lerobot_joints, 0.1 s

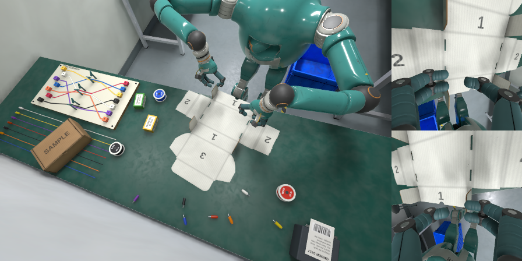R joints 121 79 -77 123 -72 66 -21, 447 -108 100, 5 37 -93, 2 -93 -37, 24, tips 0 -21 129, 12 21 130, -12 20 130. L joints 103 62 -51 100 -81 89 -28, 530 101 99, 1 -33 -94, 0 -94 33, 24, tips 0 21 129, 12 -21 130, -12 -20 130. Torso joints 347. Base. Camera 913 165 824, -28 -30 -91, -52 85 -12
{"right_j1.pos": 120.6, "right_j2.pos": 79.4, "right_j3.pos": -77.3, "right_j4.pos": 123.0, "right_j5.pos": -71.7, "right_j6.pos": 66.1, "right_j7.pos": -20.9, "right_grip.pos": 19, "right_thumb_x.pos": 0.0, "right_thumb_y.pos": -21.0, "right_thumb_z.pos": 129.2, "right_index_x.pos": 11.5, "right_index_y.pos": 20.7, "right_index_z.pos": 130.3, "right_middle_x.pos": -11.5, "right_middle_y.pos": 20.2, "right_middle_z.pos": 130.3, "left_j1.pos": 102.6, "left_j2.pos": 61.6, "left_j3.pos": -51.0, "left_j4.pos": 99.8, "left_j5.pos": -80.6, "left_j6.pos": 88.9, "left_j7.pos": -27.7, "left_grip.pos": 19, "left_thumb_x.pos": 0.0, "left_thumb_y.pos": 20.6, "left_thumb_z.pos": 128.8, "left_index_x.pos": 11.5, "left_index_y.pos": -21.4, "left_index_z.pos": 130.3, "left_middle_x.pos": -11.5, "left_middle_y.pos": -20.1, "left_middle_z.pos": 130.2, "t1.pos": 347.3, "forward.pos": 0.0, "left.pos": 0.0, "turn_left.pos": 0.0}

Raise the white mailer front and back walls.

{"right_j1.pos": 125.2, "right_j2.pos": 74.9, "right_j3.pos": -80.0, "right_j4.pos": 125.7, "right_j5.pos": -80.8, "right_j6.pos": 73.9, "right_j7.pos": -11.7, "right_grip.pos": 15, "right_thumb_x.pos": 0.0, "right_thumb_y.pos": -21.0, "right_thumb_z.pos": 128.2, "right_index_x.pos": 11.5, "right_index_y.pos": 19.7, "right_index_z.pos": 130.3, "right_middle_x.pos": -11.5, "right_middle_y.pos": 19.2, "right_middle_z.pos": 130.3, "left_j1.pos": 110.1, "left_j2.pos": 52.4, "left_j3.pos": -57.6, "left_j4.pos": 81.7, "left_j5.pos": -87.7, "left_j6.pos": 96.0, "left_j7.pos": -35.9, "left_grip.pos": 15, "left_thumb_x.pos": 0.0, "left_thumb_y.pos": 21.6, "left_thumb_z.pos": 128.8, "left_index_x.pos": 11.5, "left_index_y.pos": -20.4, "left_index_z.pos": 130.3, "left_middle_x.pos": -11.5, "left_middle_y.pos": -19.1, "left_middle_z.pos": 130.2, "t1.pos": 347.2, "forward.pos": 0.1, "left.pos": 0.2, "turn_left.pos": 0.0}
